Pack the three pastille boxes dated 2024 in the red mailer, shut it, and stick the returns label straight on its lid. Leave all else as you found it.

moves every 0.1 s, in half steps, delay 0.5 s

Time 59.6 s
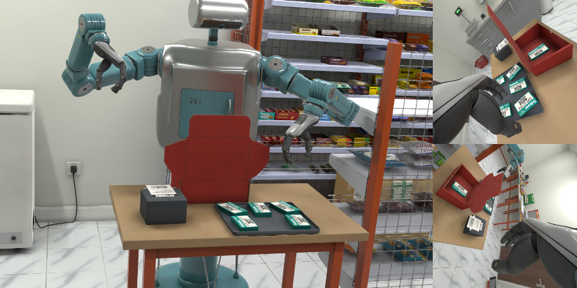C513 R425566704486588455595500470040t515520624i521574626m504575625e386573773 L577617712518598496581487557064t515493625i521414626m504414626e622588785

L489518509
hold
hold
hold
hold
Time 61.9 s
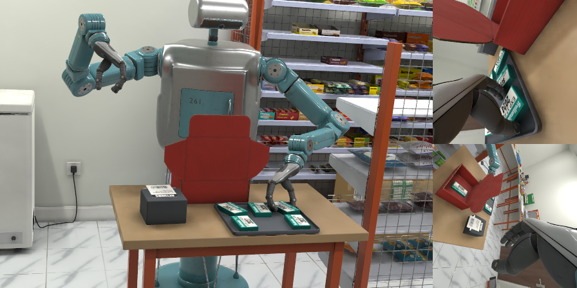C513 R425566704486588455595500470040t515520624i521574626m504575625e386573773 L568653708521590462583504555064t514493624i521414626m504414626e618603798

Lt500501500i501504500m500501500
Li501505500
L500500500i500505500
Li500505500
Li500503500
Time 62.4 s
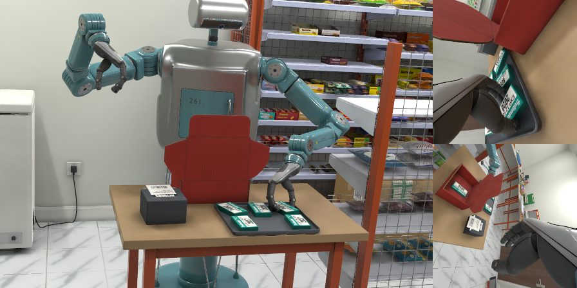C513 R425566704486588455595500470040t515520624i521574626m504575625e386573773 L569653708521590462583504555053t515488624i521418626m504421626e618603798

Lt501494500i500503499m500502499
L500496500t501489499i500505499m500504499
L500472498504502498500t501486499i500508499m500505499
L502440498510504497500
L510418503527512494500t500487499i500509499m500505499
L515408509543522489500
L520398524547524489500
L519392537545522493500
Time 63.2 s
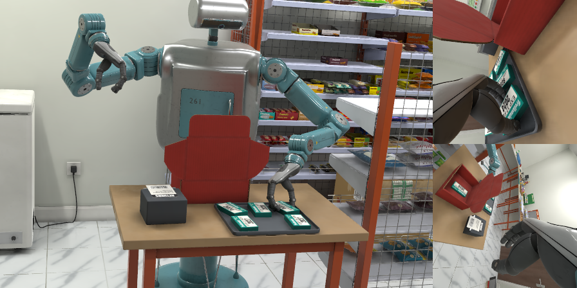C513 R425566704486588455595500470040t515520624i521574626m504575625e386573773 L569652708521590462583503555050t515488624i521423625m504423625e619602797

L516390551536520495500
L508394559530518496500
L493402568524516498500
L477410573520514499500
L453424573514510501500
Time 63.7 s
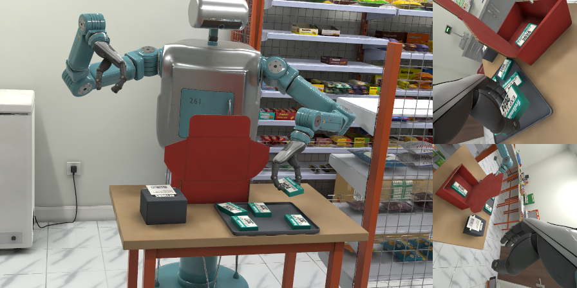C513 R425566704486588455595500470040t515520624i521574626m504575625e386573773 L572629712525596487590483540049t515488624i521424626m504423625e621589784

L431438569508508503500e492478475
L408462558500506506500e482488469
L391486542493504508500e465508457
L384510524489504509500e449526450
L383526508485502509500
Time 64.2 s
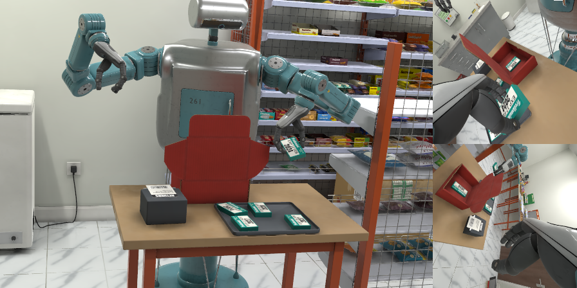C513 R425566704486588455595500470040t515520624i521574626m504575625e386573773 L570603730526596505594473521049t515488624i521424626m504423625e621580778

L388540496481500509500
L391550488477498510500
L397560481475496512500
L405570477473496512500e442566496
L416582474467496512500e451576516
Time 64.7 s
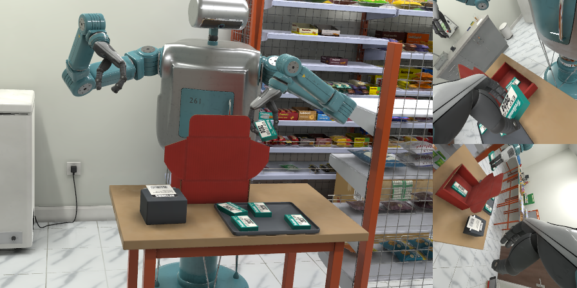C513 R425566704486588455595500470040t515520624i521574626m504575625e386573773 L544598741522598499596479518049t515488624i521424626m504423625e611583767

L428588475463496511500
L451578484465496510500
L474564492471496508500
L490538497484498505500
hold
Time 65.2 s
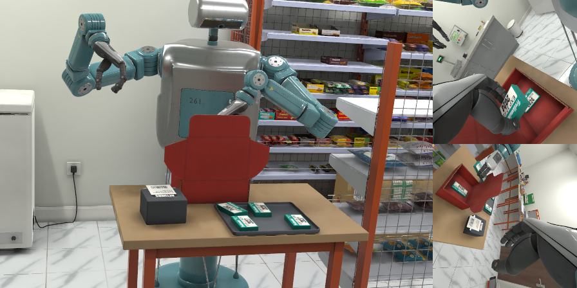C513 R425566704485588455595500470040t515520624i521574626m504575625e386573773 L517614736514597478597492524049t515488624i521424626m504423625e595598763

hold
hold
L502530498
L502560498
L502576500
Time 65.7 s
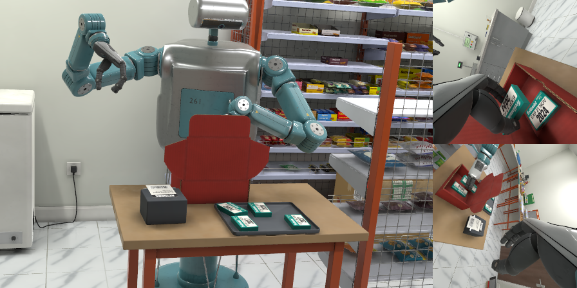C513 R425566704486588455595500470040t515520624i521574626m504575625e386573773 L507629732509590457596504527049t515488624i521424626m504423625e593608771

L500576502t502487498
L500562500
L500542500
L500520500
hold
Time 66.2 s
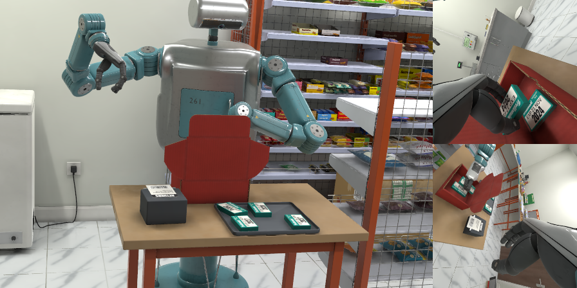C513 R425566704486588455595500470040t515520624i521574626m504575625e386573773 L507637732509590457596504527049t515488624i521424626m504423625e595611775

hold
Lt500490500i499506499m500503500
Lt500497500i500502500m500501500
Lt500501500i500499500m500499500
Lt500501500i500499500m500499500
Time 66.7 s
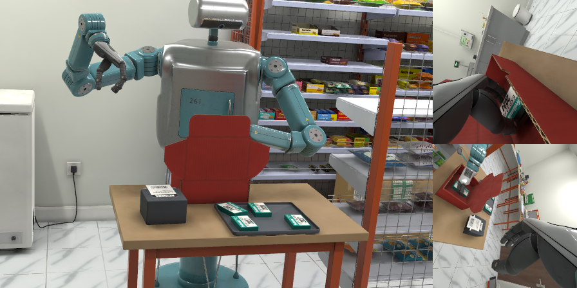C513 R425566704486588455595500470040t515520624i521574626m504575625e386573773 L507649732509590457596504527051t515489624i521423626m504423625e595614779

Lt500501500i500498500m500498500
Lt500502500i500498500m500497500
Lt500505500i500493500m500493500
Lt500505500i500492500m500493500
Lt500502500
hold
L500494500t500499500
L500468500
L500438500
L502426500504502500500
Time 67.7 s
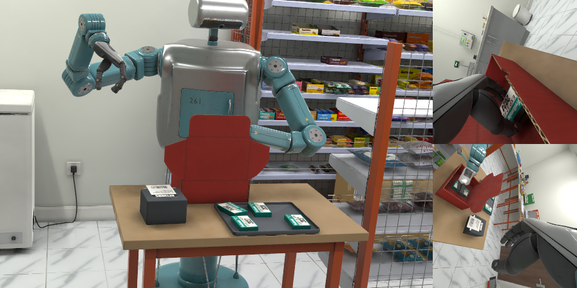C513 R425566704486588455595500470040t515520624i521574626m504575625e386573773 L507649732509590457596504527064t515494624i521415626m504415625e595614779

L510424501510506501500
L534422504522510502500
L559420510530514500500
L579422514532514500500
L591424515532512502500
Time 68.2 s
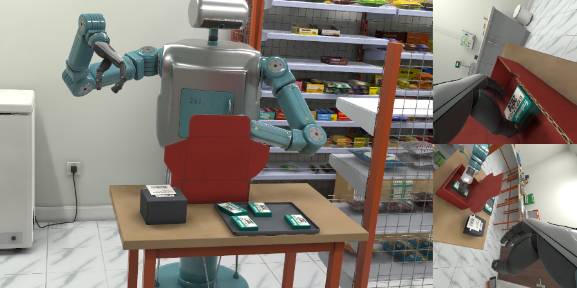C513 R425566704486588455595500470040t515520624i521574626m504575625e386573773 L507640732508590457596504527064t515493624i521414626m504414625e595611775

L597428513530508502500
L602432509528504500500
L602434501526502500500
L601436495526500500500
L598440481528496502500
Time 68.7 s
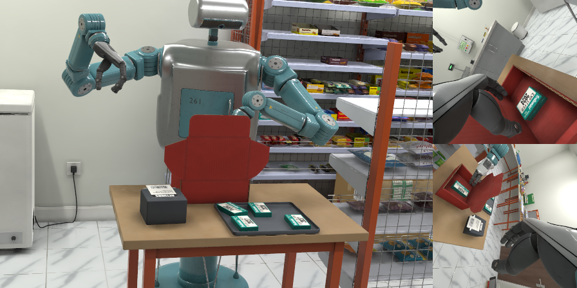C513 R425566704486588455595500470040t515520624i521574626m504575625e386573773 L521620735504597477599500517064t515493624i521414626m504414625e608594771

L591448468530492502500
L569468455528490504500
L544488443524486504500
L513516425522482504500
L490540413520478505500
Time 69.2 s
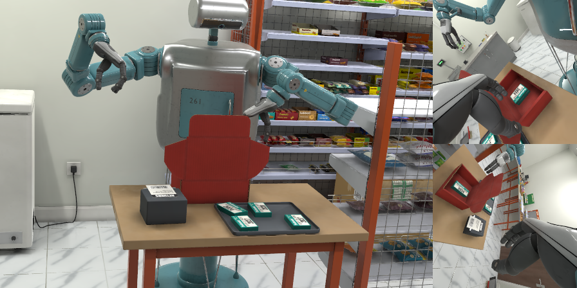C513 R425566704486588455595500470040t515520624i521574626m504575625e386573773 L547602737503600501599497514064t515493624i521414626m504414625e621580778

L470562412516476507500
L458574417512474507500
L449582426510476507500
L443588434507478509500
L440592442503478508500
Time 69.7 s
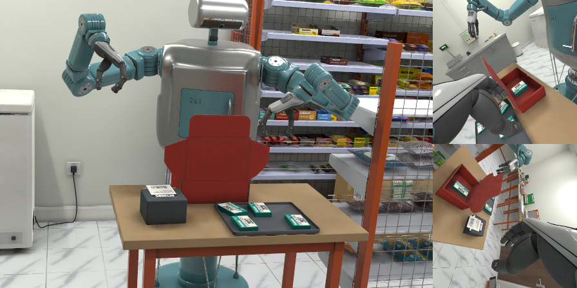C513 R425566704486588455595500470040t515520624i521574626m504575625e386573773 L559598723496597524597498525064t515493624i521414626m504414625e615580770

L440594446501478508500
L441594452501478508500
L443592458501478508500e449532488
L454576471500484506500
L469552482500488504500
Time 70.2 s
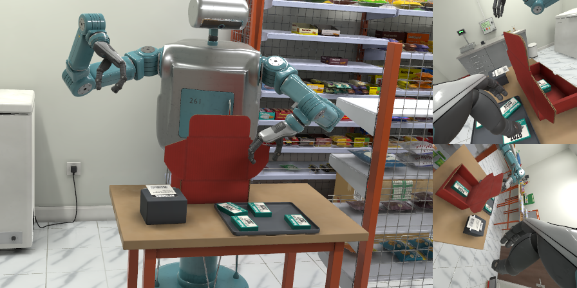C513 R425566704485588455595500470040t515520624i521574626m504575625e386573773 L546618703483593532590501544064t515493624i521414626m504414625e600589761

L483528491
hold
hold
hold
L502522500
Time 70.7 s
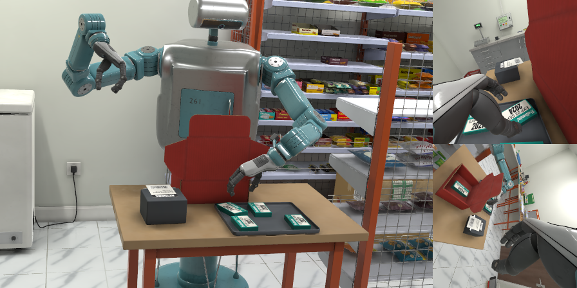C513 R425566704486588455595500470040t515520624i521574626m504575625e386573773 L532639693471591531581506559064t515493624i521414626m504414625e588596758

L502542498
L500546498500498502500
L500534500
L500528502
L500524500
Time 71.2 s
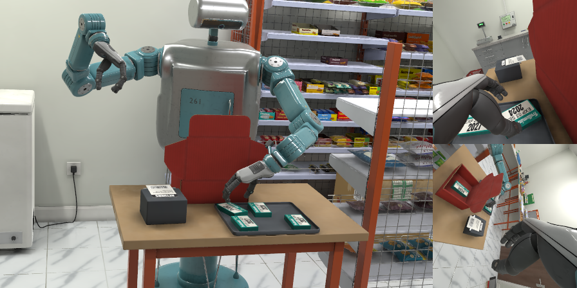C513 R425566704486588455595500470040t515520624i521574626m504575625e386573773 L530642692470591530580506560064t515493624i521414626m504414625e586597758

L500516498
hold
Lt499499500
hold
Lt499496500i500501500m500503500
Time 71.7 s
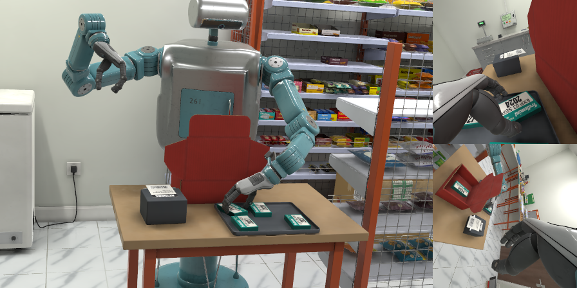C513 R425566704486588455595500470040t515520624i521574626m504575625e386573773 L530652692469590530579507561064t515493624i521414626m504414625e583600758

L500502502t499494500i500504500m500505500
L500500500
L500500500t499495500m500505500
Lt499496500i500504500m500505500
Lt500496500i500504500m500505500
L500500500t500501500i500504500m500502500
Li500505500m500500499
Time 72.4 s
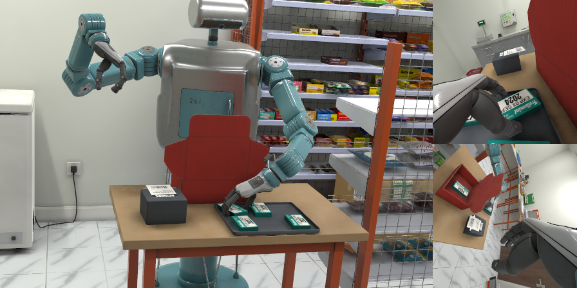C513 R425566704486588455595500470040t515520624i521574626m504575625e386573773 L530652692469590530579507561059t516490624i521416626m504417625e583600758

Lt500498500i500501500m500501500
Lt500492499i500503499m500502499
Lt500487499i500505499m500504500
Lt500487499i500507499m500504499
Lt501487499i500508499m500505499
L500494500m500506499
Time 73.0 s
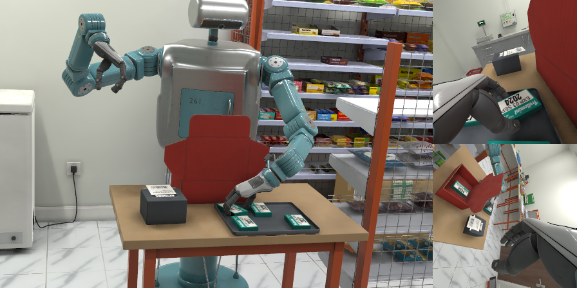C513 R425566704486588455595500470040t515520624i521574626m504575625e386573773 L530652692469590530579507561051t515488624i521421626m504421625e583600758

L500466500
L500432500
L500402500500502504500
L500388502500502506500
L500382502501502508500e529462492
L498382504501502508500e525458490
L496382504501502508500
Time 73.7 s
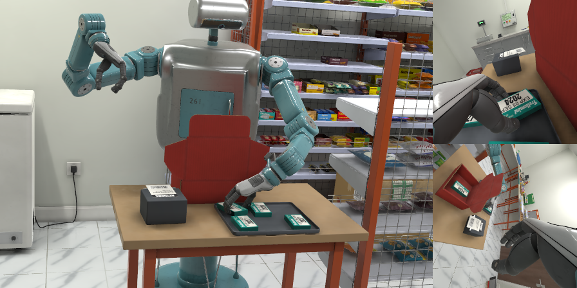C513 R425566704486588455595500470040t515520624i521574626m504575625e386573773 L530648692469590530579507561049t515486624i521422625m504422625e586598758

L494384506501502508500
L493384510501502510500
L491384511501502510500
L487384517499500508500
L482386521499500508500
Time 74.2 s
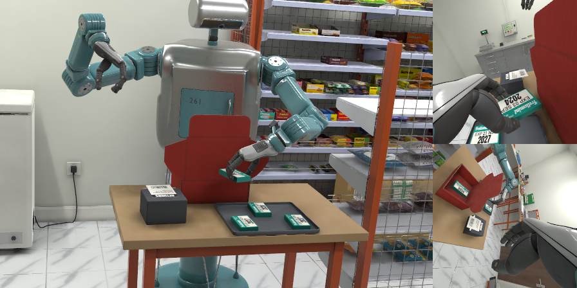C513 R425566704486588455595500470040t515520624i521574626m504575625e386573773 L530618692465589530579511560049t516486624i521422625m504422625e592589756

L476392530501500510500e507464492
L467402542501498510500
L460426555502496506500
L451452567502492506500
L442488576502488502500
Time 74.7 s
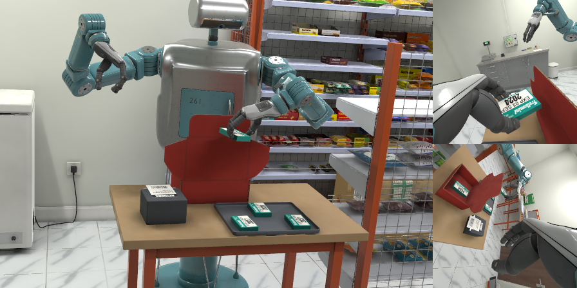C513 R425566704486588455595500470040t515520624i521574626m504575625e386573773 L527587696458586530579517559049t516486624i521422625m504422625e594579752

L438522582502484500500
L438550580504480498500
L439566574504478496500
L441578564506476494500
L446588556506472494500
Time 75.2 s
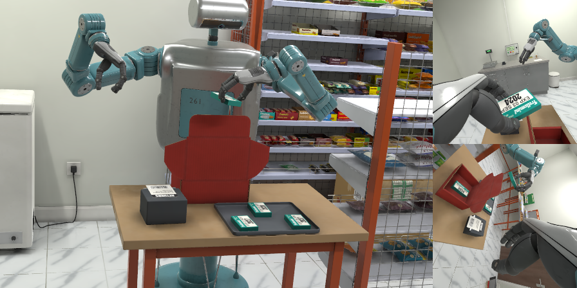C513 R425566704486588455595500470040t515520624i521574626m504575625e386573773 L516567710452583529575522563049t516486624i521422625m504422625e597577753

L451596547507468492500
L455600537507466492500
L460606525507462490500
L471608514507456490500
L488602503507452490500
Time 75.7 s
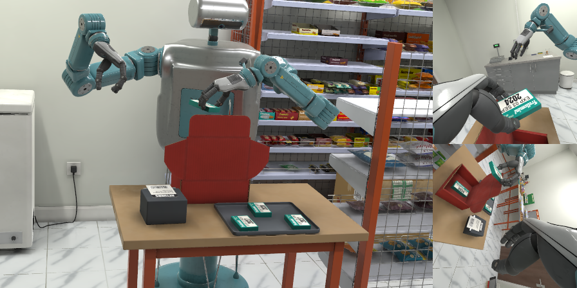C513 R425566704486588455595500470040t515520624i521574626m504575625e386573773 L500583729450584522561517577049t516486624i521422625m504422625e598586758

L504594496505450492500
L527582492503450492500
L547568491501450492500e500536534
L573546495499450492500e520522533
L588526502499452492500e531514536
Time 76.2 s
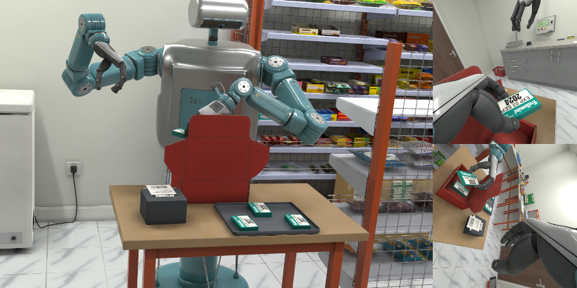C513 R425566704486588455595500470040t515520624i521574626m504575625e386573773 L490611736451587510531507595049t516486624i521422625m504422625e588603762

L578510510498464494500e532506530
L555500510498478496500
L528498504498490498500
hold
L500500500
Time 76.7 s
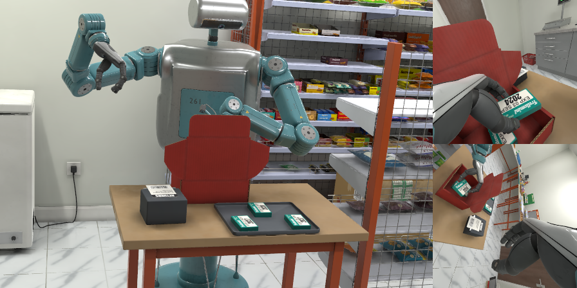C513 R425566704486588455595500470040t515520624i521574626m504575625e386573773 L502628734457590489486505599049t516486624i521422625m504422625e590612772

hold
L500504500
L500524500
L502544500
L502556502
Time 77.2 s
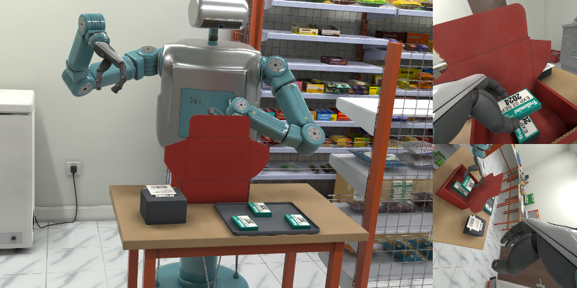C513 R425566704486588455595500470040t515520624i521574626m504575625e386573773 L512629735461590482472507596049t516486624i521422625m504422625e593612775

L502558500
L500548500e507506515
L500532500
L500514500
hold
hold
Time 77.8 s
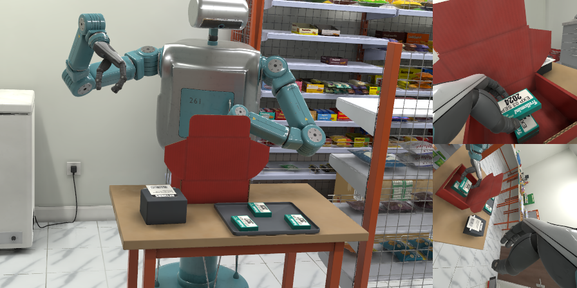C513 R425566704486588455595500470040t515520624i521574626m504575625e386573773 L512639735461590483473507596049t516486624i521422625m504422625e595614780

Lt500491499i499506499m500504499
L500500500t500497500i500502500m500501500
Lt500501500i500499500m500499500
Lt500501500i500498500m500498500
Lt500501500i500498500m500498500
Lt500502500i500498500m500498500
Lt500505500i500495500m500494500
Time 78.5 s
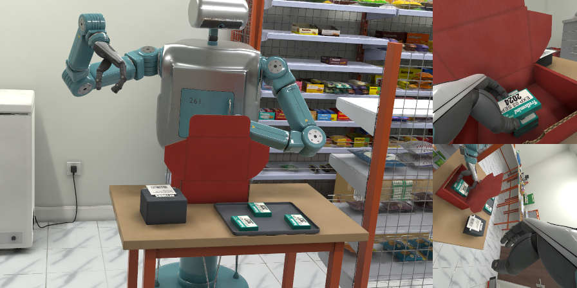C513 R425566704486588455595500470040t515520624i521574626m504575625e386573773 L513644735461590483473507596050t515487624i521422625m504422625e596615781

Lt500507500i500492500m500492500
Lt500505500
hold
hold
hold
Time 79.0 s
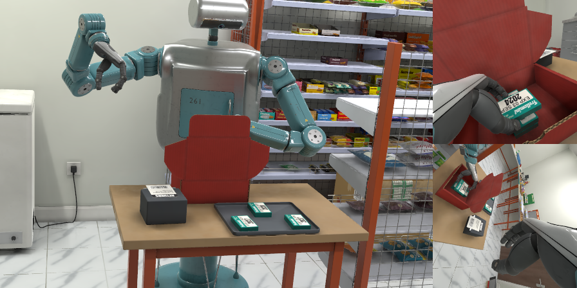C513 R425566704486588455595500470040t515520624i521574626m504575625e386573773 L513644735461590483473507596057t515490625i521418625m504418625e596615781

L500470500t500497500i500503500m500503500
L498442500502502500500t500491500i500509500m500508500
L490440501508512501500t500488500i500512500m500512500
L478452502514524501500t500489500i500512500m500512500
L447462510520534501500t500490500i500512500m500512500e476476450
L420466518524540504500t500490500i500505500m500505500e452480442
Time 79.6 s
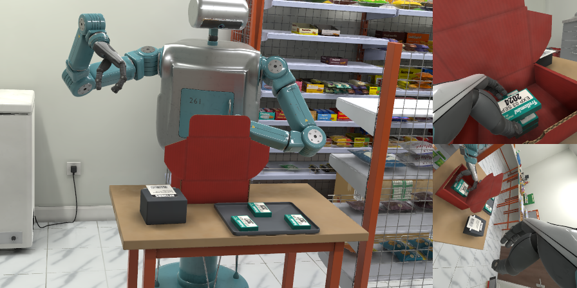C513 R425566704486588455595500470040t515520624i521574626m504575625e386573773 L513644735461590483473507596068t515495625i521412625m504412625e596614781

L420462518522536504500i500505500m500505500
L441450514518530503500t500496500i500504500m500504500
L467428510514524505500t500499500i500502500m500501500
L488410503510520507500t500495498i500505499m500502499
L506398496506516504500t500499500i500501500m500501500
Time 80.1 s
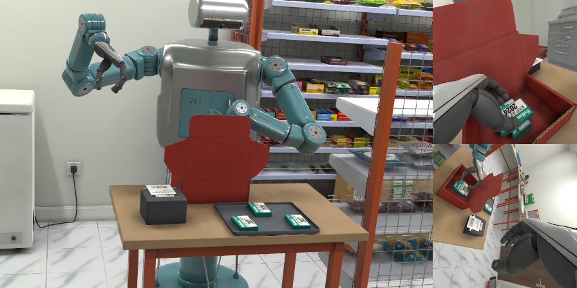C513 R425566704485588455595500470040t515520624i521574626m504575625e386573773 L504631737459591501491495600037t515480625i521428625m504428625e590609770

L519394489504512504500e501442460
L525392484502508504500
L528394476498504504500i500499500e515428465
L523398466494500504500e518420467
L515404453492496505500e510426473
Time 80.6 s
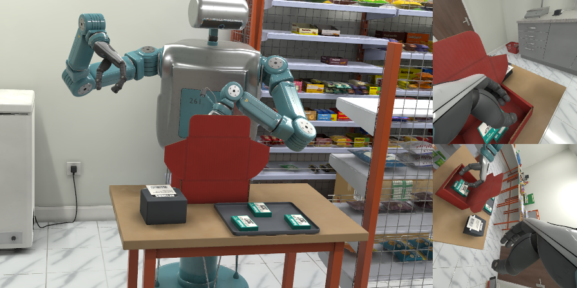C513 R425566704486588455595500470040t515520624i521574626m504575625e386573773 L494612741458588523516482597025t516473624i521434625m504432625e581601758

L506418438490492505500
L499436424488490505500
L497454408486488505500
L497470398486486503500
L502484394486486503500
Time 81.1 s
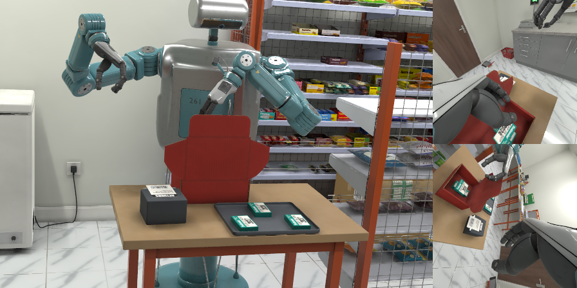C513 R425566704486588455595500470040t515520624i521574626m504575625e386573773 L500584734456587523521485597026t515474625i521433625m504433625e584582749

L507492398486488503500
L512498421490492501500
L510500449492494499500
L504502476
L500502494
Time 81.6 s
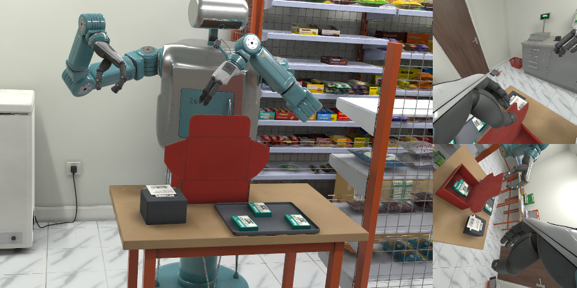C513 R425566704486588455595500470040t515520624i521574626m504575625e386573773 L500570711451587509511497599026t515474625i521433625m504433625e581574746

hold
hold
B498498504
B493494517
B487488534
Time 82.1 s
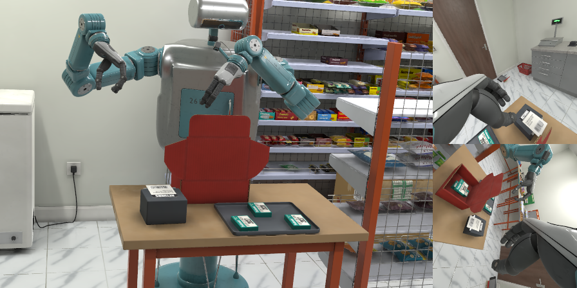C513 R425566704486588455595500470040t515520624i521574626m504575625e386573773 L501570695450587500506503600026t515474625i521433625m504433625e580574746

L500498502 B481483549
B477479559
B475477564
B476478563
B479480557
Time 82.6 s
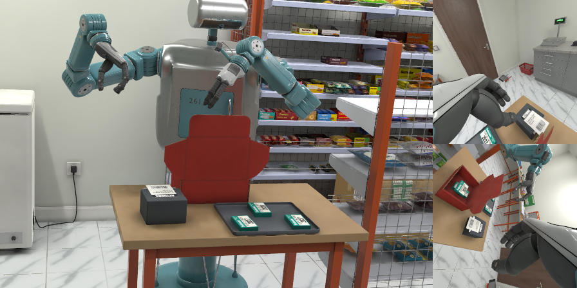C513 R430566703488588455597500475040t515520624i521574626m504575625e387573770 L506570698450587497500503600026t515474625i521433625m504433625e582574753

B483485545
B489490529
B496496512
hold
hold
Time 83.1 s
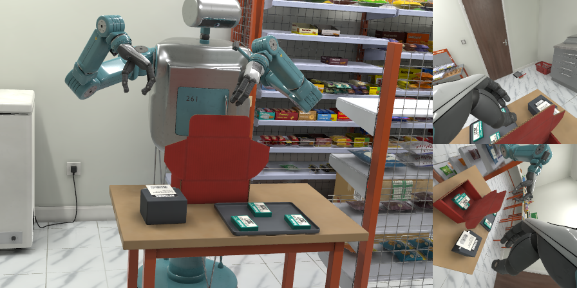C513 R451566703499588453600500498040t515520624i521574626m504575625e394573759 L526570716452587486478504597026t515474625i521433625m504433625e587574786

hold
hold
hold
hold
L498520500t500496500i500503500m500503500
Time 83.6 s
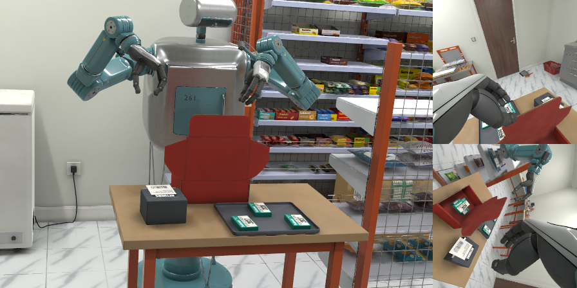C513 R456566703501588453600500503040t515520624i521574626m504575625e396573756 L531570720453587483472504596026t515474625i521433625m504433625e588574794

L494540500t500494500i500505500m500505500
L492552497m500505500
L490550495t500497499i500501500m500501500
L486546495t500494498i500504499m500502499
L482540495498502502500t500498500i500501500m500501500
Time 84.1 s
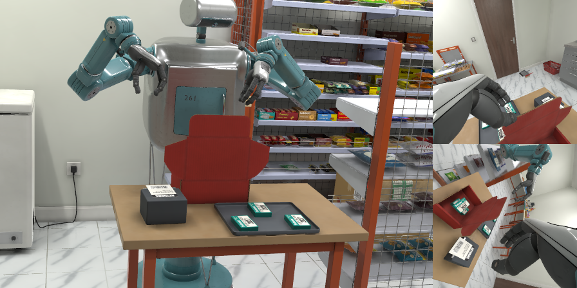C513 R456566703501588453600500503040t515520624i521574626m504575625e396573756 L530571721453587483472504596025t515473625i521433625m504433625e588575794

L482536495t500495499i500503499m500502499
L484530493500500500500t501493498i500505499m500503499
L490518495t500503500i500500501m500500501
Lt499505501i500498501m500499501
hold
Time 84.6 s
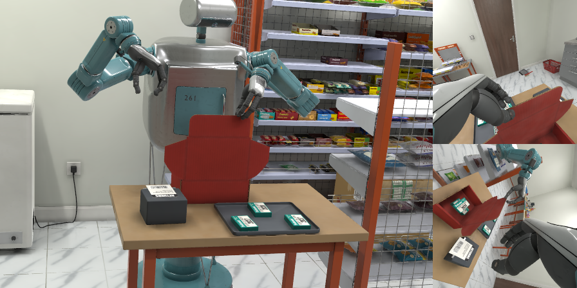C513 R456566703501588453600500503040t515520624i521574626m504575625e396573756 L527584720453587483473504596012t515465624i521439625m504438625e587582796

Li500499500
Lt500499501i500503500m500503500
Lt500496500i500505500m500505500
Lt500495500i500505500m500505500
Lt500495500i500506500m500505500
